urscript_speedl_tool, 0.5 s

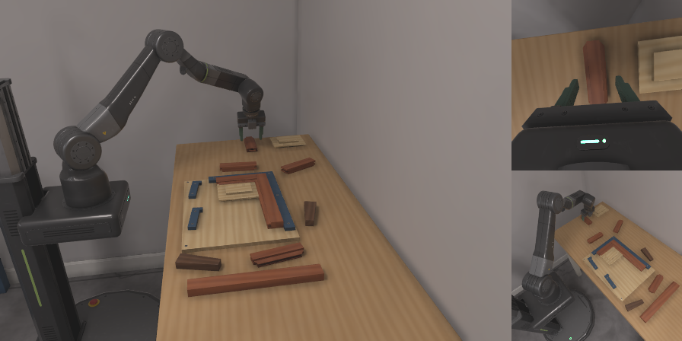R -39 605 1622, -4 94 34, 99 0 12, 69. Base. Camera 655, -1 43 91, 100 3 0

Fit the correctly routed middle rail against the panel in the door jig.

speedl(in_tool([-0.001, -0.002, 0.055, 0.00, -0.01, -0.01]), a=5)
rq_move(94)
set_base([0.000, 0.000, 0.000])
